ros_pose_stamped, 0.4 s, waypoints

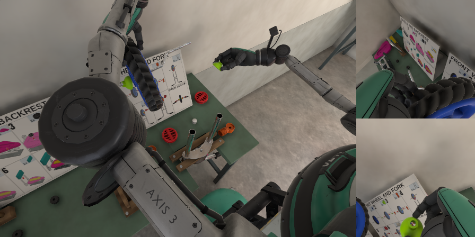R 534 -200 295, 8 96 -26, 97 -14 -22, 21, tips 15 21 124, 15 70 125, 7 45 66, -10 42 59, -22 41 53. L 577 133 461, 0 -22 -98, -15 -96 22, 44, tips 16 -17 125, 21 -76 126, 4 -76 125, -12 -75 122, -28 -71 109. Base. Camera 161 280 804, 42 -34 -84, -56 -83 5
right_pose: {position: {x: 0.5340, y: -0.1999, z: 0.2946}, orientation: {x: -0.642, y: -0.468, z: -0.398, w: 0.459}}
right_gripper: {position: 0.0207}
right_thumb: {thumb_x: 0.0150, thumb_y: 0.0214, thumb_z: 0.1242}
right_index: {index_x: 0.0148, index_y: 0.0696, index_z: 0.1255}
right_middle: {middle_x: 0.0067, middle_y: 0.0446, middle_z: 0.0659}
right_ring: {ring_x: -0.0098, ring_y: 0.0422, ring_z: 0.0590}
right_little: {little_x: -0.0219, little_y: 0.0406, little_z: 0.0534}
left_pose: {position: {x: 0.5771, y: 0.1327, z: 0.4615}, orientation: {x: 0.991, y: -0.073, z: 0.009, w: 0.111}}
left_gripper: {position: 0.0441}
left_thumb: {thumb_x: 0.0160, thumb_y: -0.0168, thumb_z: 0.1246}
left_index: {index_x: 0.0210, index_y: -0.0758, index_z: 0.1256}
left_middle: {middle_x: 0.0045, middle_y: -0.0760, middle_z: 0.1251}
left_ring: {ring_x: -0.0117, ring_y: -0.0751, ring_z: 0.1220}
left_little: {little_x: -0.0278, little_y: -0.0708, little_z: 0.1093}
base: {forward: 0.0000, left: 0.0000, turn_left: 0.000}

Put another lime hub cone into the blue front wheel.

right_pose: {position: {x: 0.5484, y: -0.1757, z: 0.3597}, orientation: {x: -0.622, y: -0.358, z: -0.460, w: 0.523}}
right_gripper: {position: 0.0046}
right_thumb: {thumb_x: 0.0155, thumb_y: 0.0271, thumb_z: 0.1229}
right_index: {index_x: 0.0159, index_y: 0.0641, index_z: 0.1243}
right_middle: {middle_x: 0.0067, middle_y: 0.0446, middle_z: 0.0661}
right_ring: {ring_x: -0.0096, ring_y: 0.0415, ring_z: 0.0586}
right_little: {little_x: -0.0211, little_y: 0.0406, little_z: 0.0533}
left_pose: {position: {x: 0.5765, y: 0.1331, z: 0.4634}, orientation: {x: 0.991, y: -0.077, z: 0.009, w: 0.111}}
left_gripper: {position: 0.0299}
left_thumb: {thumb_x: 0.0182, thumb_y: -0.0638, thumb_z: 0.1056}
left_index: {index_x: 0.0202, index_y: -0.0482, index_z: 0.1176}
left_middle: {middle_x: 0.0049, middle_y: -0.0600, middle_z: 0.1200}
left_ring: {ring_x: -0.0109, ring_y: -0.0676, ring_z: 0.1214}
left_little: {little_x: -0.0277, little_y: -0.0706, little_z: 0.1093}
base: {forward: 0.0001, left: -0.0001, turn_left: 0.000}
